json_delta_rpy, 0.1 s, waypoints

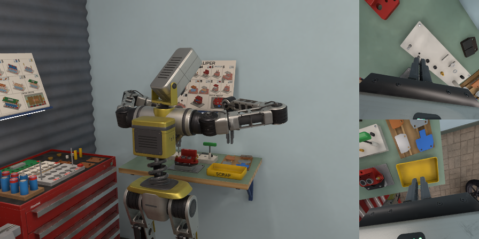R 322 -237 181, 14 1 -99, 4 -100 0, 9. L 443 118 96, 11 6 -99, 52 -85 1, 4. Base. Camera -1371 -723 651, 89 41 -20, 41 -91 -1

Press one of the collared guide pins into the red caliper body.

{"right": {"position": {"x": 0.2, "y": 0.5, "z": 0.5}, "rotation": {"roll": -0.2, "pitch": -0.1, "yaw": 0.5}}, "left": {"position": {"x": -78.0, "y": -36.3, "z": 43.3}, "rotation": {"roll": -4.3, "pitch": 7.9, "yaw": -16.4}, "grip": 0.00}, "base": {"forward": 0.3, "left": 0.0, "turn_left": 0.0}}
